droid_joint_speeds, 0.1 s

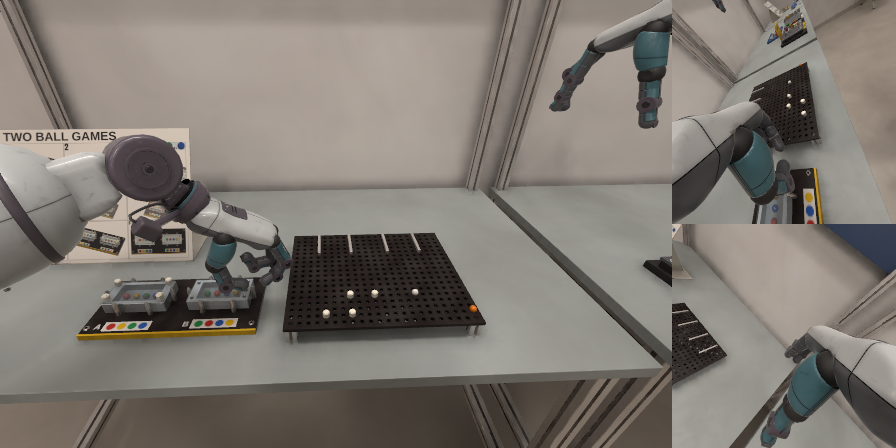R joints 55 89 18 94 89 -90 4, 602 -676 1138, 0 0 -100, 100 0 0, 119, tips 21 -14 152, 30 130 154, 6 130 155. L joints 123 33 -83 102 101 -62 -22, 691 -68 877, 0 3 -100, -2 100 3, 7, tips 24 -39 134, 26 -77 135, 9 -54 92. Torso joints 275. Base. Head -23 31. Camera 262 -35 1247, 79 -34 -52, -39 -92 0

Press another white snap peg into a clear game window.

[0.00, -0.01, 0.00, 0.00, -0.01, 0.00, 0.00, 0.00, 0.000, 0.000, 0.000, 0.000, 0.000, 0.000, 0.000, 0.000, 0.000, 0.06, -0.27, -0.10, 0.24, -0.42, 0.17, 0.79, 0.94, 0.000, 0.000, 0.000, 0.000, 0.000, 0.000, 0.000, 0.000, 0.000, 0.003, 0.000, 0.000, 0.00, 0.00, 0.00]
